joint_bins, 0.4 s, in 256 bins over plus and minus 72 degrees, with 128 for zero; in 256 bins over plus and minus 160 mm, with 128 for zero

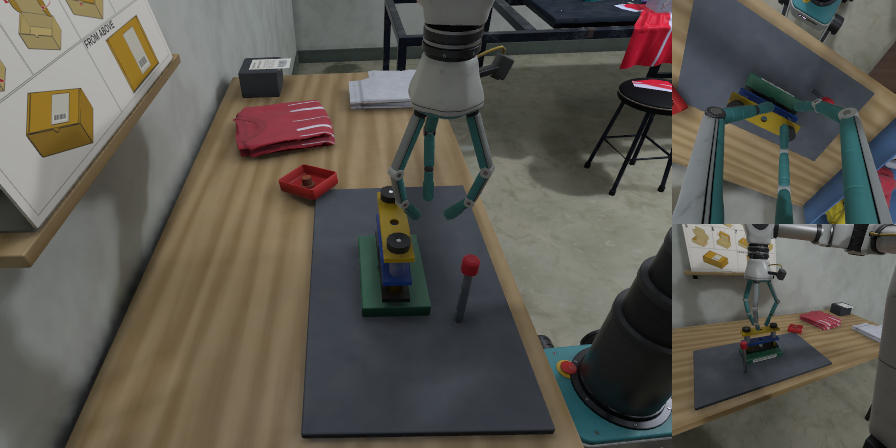R joints 100 25 -91 99 -85 91 169, 473 8 172, 0 0 -100, 9 100 0, 36, tips 0 -24 199, 21 12 200, -21 12 200. Torso joints 314. Camera 625 473 542, -4 -77 -64, -100 8 -4

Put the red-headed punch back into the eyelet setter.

137 117 118 127 135 118 136 53 128 128 128 128 128 128 128 128 128 128
